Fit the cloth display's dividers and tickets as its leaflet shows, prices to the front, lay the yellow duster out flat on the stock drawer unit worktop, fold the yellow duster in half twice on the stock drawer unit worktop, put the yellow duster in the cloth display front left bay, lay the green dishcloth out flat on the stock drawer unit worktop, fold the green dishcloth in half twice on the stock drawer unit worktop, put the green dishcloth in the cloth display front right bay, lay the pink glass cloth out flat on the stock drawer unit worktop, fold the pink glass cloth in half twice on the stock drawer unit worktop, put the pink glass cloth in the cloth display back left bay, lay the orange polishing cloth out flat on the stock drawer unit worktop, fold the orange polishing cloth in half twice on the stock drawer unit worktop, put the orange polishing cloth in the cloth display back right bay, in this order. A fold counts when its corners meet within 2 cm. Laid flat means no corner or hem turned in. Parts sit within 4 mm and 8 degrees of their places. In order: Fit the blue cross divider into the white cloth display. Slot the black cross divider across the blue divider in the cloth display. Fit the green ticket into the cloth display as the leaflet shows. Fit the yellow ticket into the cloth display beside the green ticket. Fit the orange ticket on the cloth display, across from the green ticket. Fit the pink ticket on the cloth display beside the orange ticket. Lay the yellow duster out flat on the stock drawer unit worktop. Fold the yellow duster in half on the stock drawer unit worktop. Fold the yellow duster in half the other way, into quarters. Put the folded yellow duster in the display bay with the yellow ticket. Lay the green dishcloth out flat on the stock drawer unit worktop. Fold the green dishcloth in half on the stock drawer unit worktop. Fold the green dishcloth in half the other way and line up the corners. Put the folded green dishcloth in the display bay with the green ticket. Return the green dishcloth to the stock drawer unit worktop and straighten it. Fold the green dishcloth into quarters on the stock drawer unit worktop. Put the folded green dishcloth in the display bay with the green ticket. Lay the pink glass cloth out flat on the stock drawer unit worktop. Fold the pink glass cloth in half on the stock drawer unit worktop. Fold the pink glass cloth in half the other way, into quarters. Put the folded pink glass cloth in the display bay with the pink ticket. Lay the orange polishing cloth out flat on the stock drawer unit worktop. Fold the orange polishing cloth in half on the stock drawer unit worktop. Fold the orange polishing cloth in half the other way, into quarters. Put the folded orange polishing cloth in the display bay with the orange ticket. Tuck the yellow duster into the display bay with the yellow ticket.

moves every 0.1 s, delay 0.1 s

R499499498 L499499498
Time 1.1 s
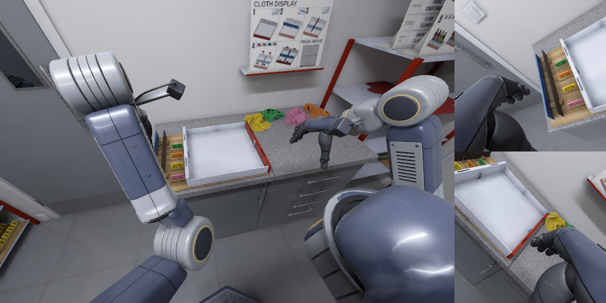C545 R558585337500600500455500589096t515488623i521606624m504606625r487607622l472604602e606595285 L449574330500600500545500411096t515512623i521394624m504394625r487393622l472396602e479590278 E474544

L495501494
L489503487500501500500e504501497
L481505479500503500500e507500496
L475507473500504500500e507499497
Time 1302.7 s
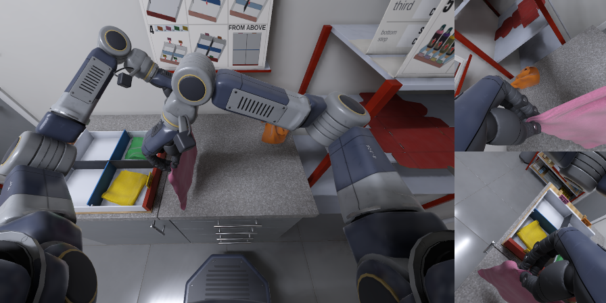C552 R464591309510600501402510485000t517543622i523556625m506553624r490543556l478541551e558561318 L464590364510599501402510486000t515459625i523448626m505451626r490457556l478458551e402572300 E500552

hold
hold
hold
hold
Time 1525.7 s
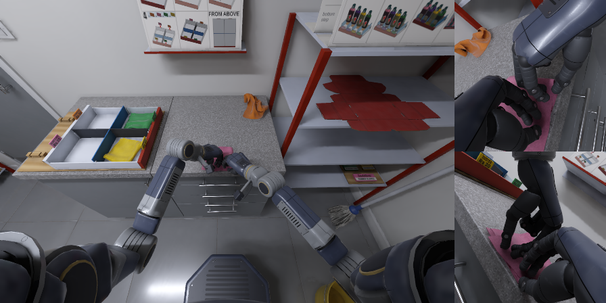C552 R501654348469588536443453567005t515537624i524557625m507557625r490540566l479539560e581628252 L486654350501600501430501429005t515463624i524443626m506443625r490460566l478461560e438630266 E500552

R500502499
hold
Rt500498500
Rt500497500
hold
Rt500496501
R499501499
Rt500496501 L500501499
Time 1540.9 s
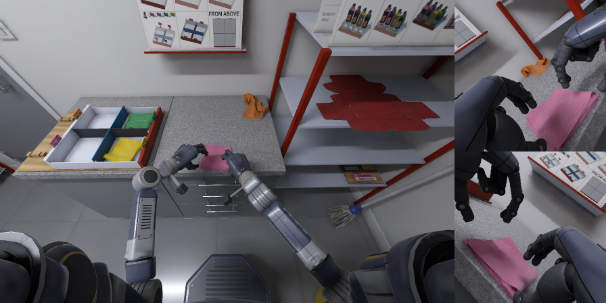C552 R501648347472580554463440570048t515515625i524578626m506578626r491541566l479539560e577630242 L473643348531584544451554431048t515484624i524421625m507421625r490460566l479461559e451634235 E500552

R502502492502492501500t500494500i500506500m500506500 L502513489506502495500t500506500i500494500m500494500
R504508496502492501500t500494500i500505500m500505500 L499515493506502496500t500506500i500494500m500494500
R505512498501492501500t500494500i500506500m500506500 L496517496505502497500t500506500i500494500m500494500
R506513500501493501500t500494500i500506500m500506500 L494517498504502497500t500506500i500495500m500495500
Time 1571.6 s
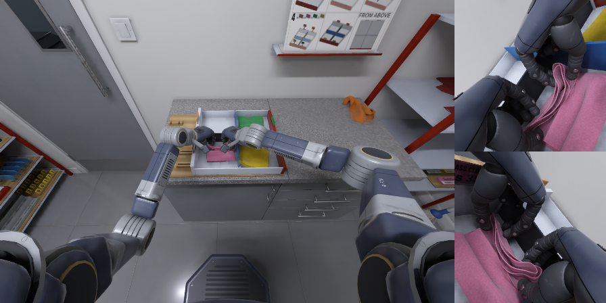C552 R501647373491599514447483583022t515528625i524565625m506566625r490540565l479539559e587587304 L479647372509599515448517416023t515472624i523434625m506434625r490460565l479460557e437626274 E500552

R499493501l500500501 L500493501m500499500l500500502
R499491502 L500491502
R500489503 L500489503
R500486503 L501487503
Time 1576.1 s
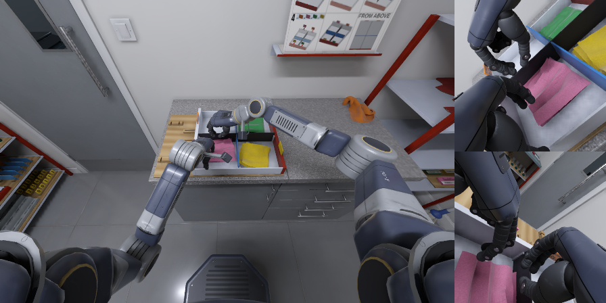C552 R487629372480596518405477519012t515535623i523562625m506563625r490541565l479539559e580584309 L482638346501600509492509401066t515494624i524413626m507413625r490460566l479460559e442632261 E500552

R487510502504494501500t500501501i500497501m500496501 L505515495500493500500
R488513500502494501500t500499500i500499500m500499500r500500501 L502515497
R490515498502495501500t501507498i499496499m500496499r500500499 L500515498
R490516497502496501500t500501500i500497500m500497500r500500501 L499514499
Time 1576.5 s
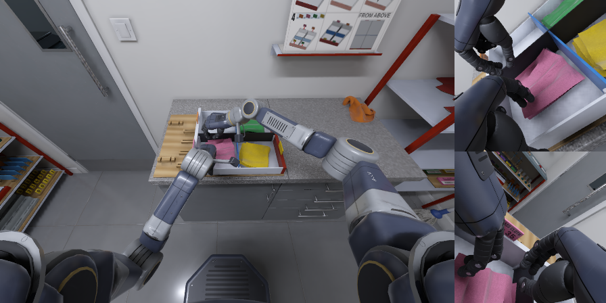C552 R482633374478595520404475510009t515536624i524559626m506559626r490540566l479539559e575586310 L484643345500600509500509400070t515496624i524411626m507411625r490460566l479460559e443632258 E500552

R491515497502496500500t500504499i500497499m500498499r500500499 L500512499
R493511498501497500500t499498501i500499500m500499500r500500501 L500509500
R497506499t500504499i500498499m500497499r500500499 L500505500
R499502499501499500500t500498501i500502501m500501501r500500501 L500502499
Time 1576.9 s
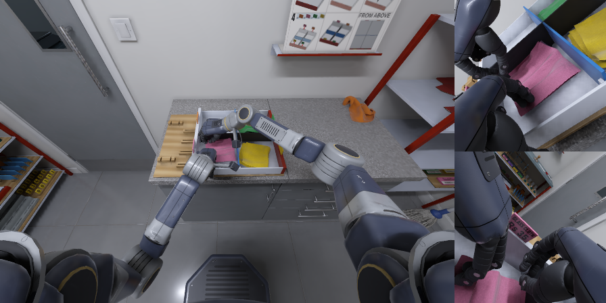C552 R478640373476595521403474504003t515538624i523556625m506557625r490540566l479539559e570591309 L484649345500600509500509400070t515496624i524411626m507411625r490460566l479460559e443633255 E500552

Ri500500501m500500501
hold
Ri500499500
L499501499
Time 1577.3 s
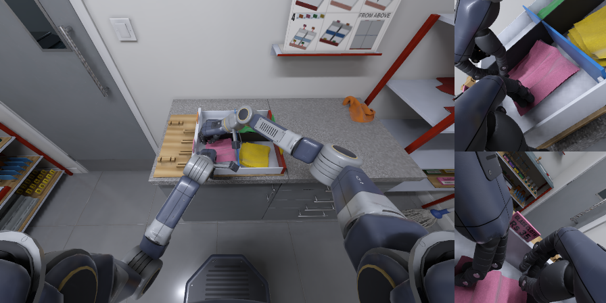C552 R478640373476595521403474503004t515537624i523556626m506556626r490540566l479539559e569591309 L484650345500600509500509400070t515496624i524411626m507411625r490460566l479460559e443633254 E500552

L500504499
L500505499
L500503499
hold
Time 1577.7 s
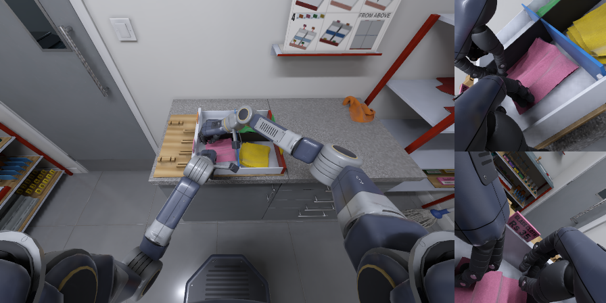C552 R478640373476595521403474503004t515537625i523556626m506556626r490540566l479539559e569591309 L484651345500600509500509400070t515496624i524411626m507411625r490460566l479460559e443633253 E500552

L500500499
L500501499
L500501499
L500501498
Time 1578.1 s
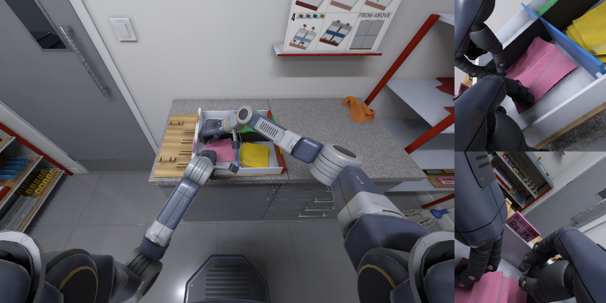C552 R478640373476595521403474503004t515537625i523556626m506556626r490540566l479539559e569591309 L484652345500600509500509400070t515496624i524411626m507410625r490460566l479460559e443633253 E500552

L500501497
L500501497
L500501496
L500501495m499502500
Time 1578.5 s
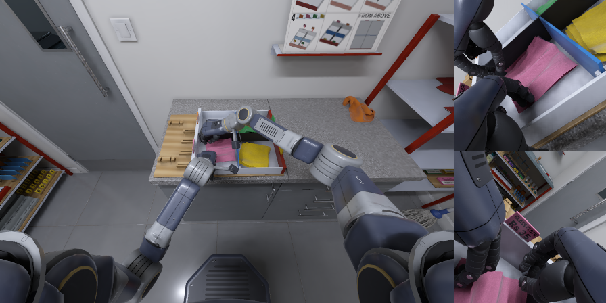C552 R478640373476595521403474503004t515537625i523556626m506556626r490540566l479539559e569591309 L484652344500600509500509400071t515496624i524411626m507409625r490460566l479460559e444633252 E500552

L500501494
L500500495
L500501496m500503500
L500501496
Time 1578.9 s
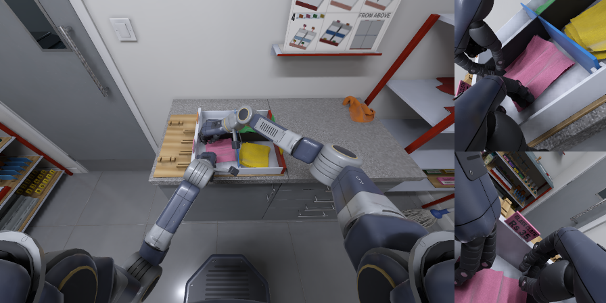C552 R478640373476595521403474503004t515537625i523556626m506556626r490540566l479539559e569591309 L484652343500600509500509400070t515496624i524411626m506410625r490459566l479460559e444633250 E500552

Lr501501500
hold
L500501496500499500500m500499500r501501499
hold
L500501497
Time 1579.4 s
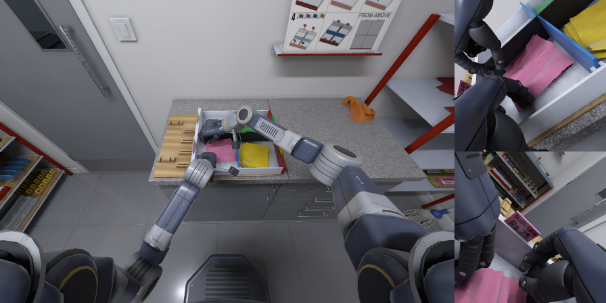C552 R478640373476595521403474503004t515537625i523556626m506556626r490540566l479539559e570591309 L484652342500600509500509400070t515496624i524411626m506412625r490459567l479460559e444633250 E500552

Lr500502498
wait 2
L500501498r500503498
L500501499
L500501500
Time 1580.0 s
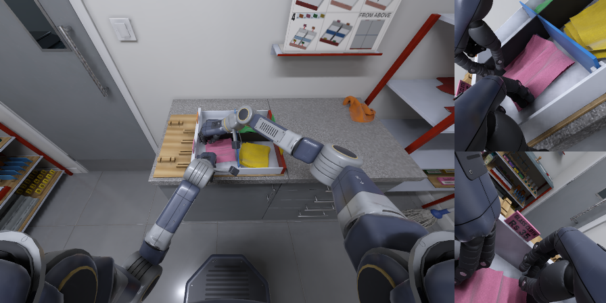C552 R478640373476595521403474503004t515537625i523556626m506556626r490540566l479539559e570591309 L484652342500600508500508400070t515496624i524411626m506411625r490459566l479460559e444633251 E500552

L500501501m500499500
L500500501
Lm500497501r500500499
R500499499 L500501500
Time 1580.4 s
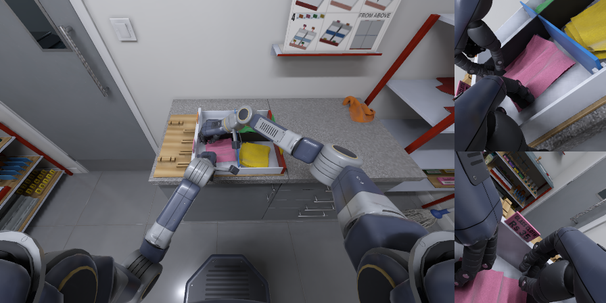C552 R478640373476595521403474503004t515537625i523556626m506556626r490540566l479539559e569591309 L484652344500600509500509400069t515496624i524411626m506412625r490462565l479460559e444633252 E500552

L500501500
Lm501496500r500499500
Lr500499501
hold
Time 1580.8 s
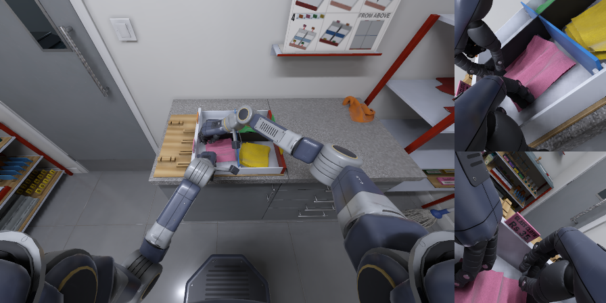C552 R478640373476595521403474503004t515537625i523556626m506556626r490540566l479539559e569591310 L484652344500600509501509400070t515496624i524411626m506412625r490461565l479460559e444633252 E500552

Lr500499501
Lm500496501
hold
R500501499
R500503499
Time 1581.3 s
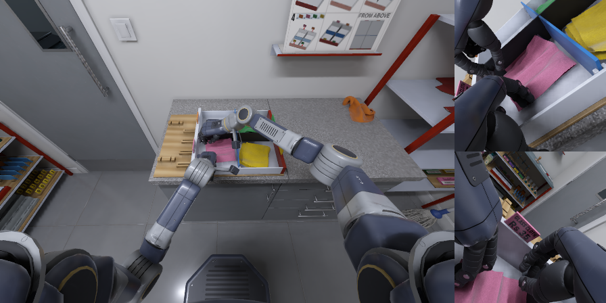C552 R478640373476595521403475503004t515537625i523556626m506556626r490540566l479539559e569591310 L484652344500600509501509400070t515496624i524411626m507411625r490460566l479460559e444633252 E500552

R500506500 Lm499497500
R500509500
R499511499
R499511499
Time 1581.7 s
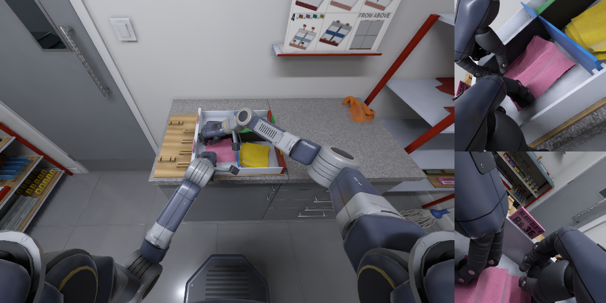C552 R478644373476595521403474503004t515537625i523556626m506556626r490540566l479539559e568593309 L484652344500600509500509400070t515496624i524411626m506411625r490460566l479460559e444633252 E500552

R500510499
R500510499e496502499
R500509499e496501500
R500507499
